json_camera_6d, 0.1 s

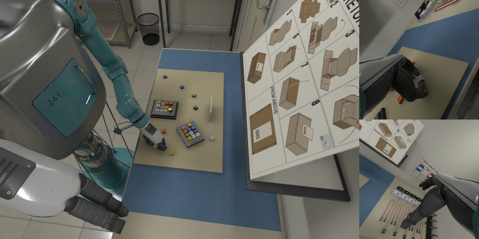R -132 107 281, 3 56 83, 95 25 -20, 96, tips 15 -12 123, 21 106 124, 4 106 125. L -100 116 906, 3 56 83, -87 -39 30, 9, tips 18 -29 106, 18 -64 108, 6 -43 74. Base. Camera 818, -3 -56 -83
{"right": {"position": [-0.132, 0.107, 0.281], "rotation": [0.318, -0.791, 0.523, 0.948, 0.247, -0.203], "gripper": 0.096, "thumb": [0.015, -0.012, 0.123], "index": [0.021, 0.106, 0.124], "middle": [0.004, 0.106, 0.125]}, "left": {"position": [-0.100, 0.116, 0.906], "rotation": [-0.492, 0.726, -0.481, -0.870, -0.393, 0.296], "gripper": 0.009, "thumb": [0.018, -0.029, 0.106], "index": [0.018, -0.064, 0.108], "middle": [0.006, -0.043, 0.074]}, "base": [0.000, 0.000, 0.000]}

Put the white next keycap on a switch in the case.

{"right": {"position": [-0.132, 0.107, 0.281], "rotation": [0.318, -0.791, 0.523, 0.948, 0.247, -0.203], "gripper": 0.096, "thumb": [0.015, -0.012, 0.123], "index": [0.021, 0.106, 0.124], "middle": [0.004, 0.106, 0.125]}, "left": {"position": [-0.100, 0.116, 0.906], "rotation": [-0.492, 0.726, -0.481, -0.870, -0.393, 0.296], "gripper": 0.003, "thumb": [0.018, -0.034, 0.106], "index": [0.019, -0.059, 0.108], "middle": [0.006, -0.043, 0.074]}, "base": [0.000, 0.000, 0.000]}
